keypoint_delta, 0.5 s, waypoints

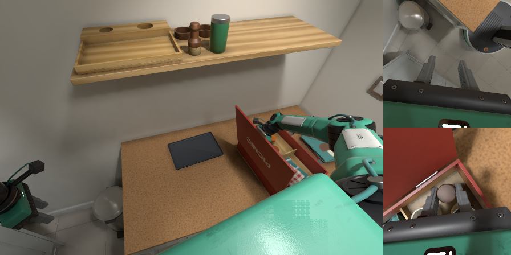R 334 817 610, -47 88 3, 5 -1 100, 31. L -422 548 161, 9 99 8, 70 -1 -72, 44. Base. Head -24 48. Camera 916, 0 75 67, 100 0 0

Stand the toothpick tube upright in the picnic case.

R500525500500499509499499489 L500500499 B500500500 E500501
